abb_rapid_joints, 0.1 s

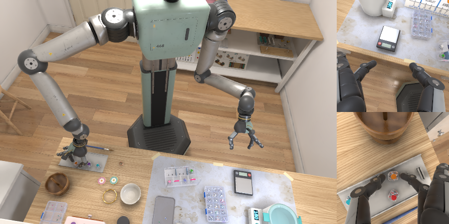R joints 71 74 -125 99 -32 -35 -119, 380 -543 31, 20 -33 -92, -68 -72 11, 33, tips 0 -26 145, 23 98 133, 0 24 147, -23 103 129. L joints -1 -7 33 113 -68 -68 116, 521 299 148, 59 -11 -80, -17 -98 0, 75, tips 0 48 145, 23 -102 130, 0 -45 146, -23 -102 130. Torso joints 840. Base. Camera 910 -250 1159, -54 19 -82, 23 97 7
T_ROB_R: MoveAbsJ [70.7,73.8,-125.2,99.2,-31.8,-34.9,-119.2], vmax, fine, tool0;
T_ROB_R: g_MoveTo 32.5;
T_ROB_R: Set_thumb [0.0,-25.9,145.2];
T_ROB_R: Set_index [23.0,97.7,133.5];
T_ROB_R: Set_middle [0.0,24.3,146.6];
T_ROB_R: Set_ring [-23.0,102.7,129.1];
T_ROB_L: MoveAbsJ [-0.6,-6.8,33.4,113.2,-67.8,-68.4,116.4], vmax, fine, tool0;
T_ROB_L: g_MoveTo 75.3;
T_ROB_L: Set_thumb [0.0,47.6,144.9];
T_ROB_L: Set_index [23.0,-101.6,130.1];
T_ROB_L: Set_middle [0.0,-45.4,146.5];
T_ROB_L: Set_ring [-23.0,-101.6,130.1];
Set_torso [840.1];
Set_base [0.0,0.0,0.0];

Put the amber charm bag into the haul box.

T_ROB_R: MoveAbsJ [69.9,73.0,-125.3,98.3,-30.9,-34.7,-119.2], vmax, fine, tool0;
T_ROB_R: g_MoveTo 32.3;
T_ROB_R: Set_thumb [0.0,-26.4,145.2];
T_ROB_R: Set_index [23.0,101.3,130.1];
T_ROB_R: Set_middle [0.0,25.0,146.5];
T_ROB_R: Set_ring [-23.0,103.0,129.3];
T_ROB_L: g_MoveTo 75.1;
T_ROB_L: Set_thumb [0.0,47.0,144.9];
T_ROB_L: Set_index [23.0,-103.1,128.7];
T_ROB_L: Set_middle [0.0,-45.4,146.4];
T_ROB_L: Set_ring [-23.0,-103.1,128.7];
Set_base [-0.1,0.0,0.0];
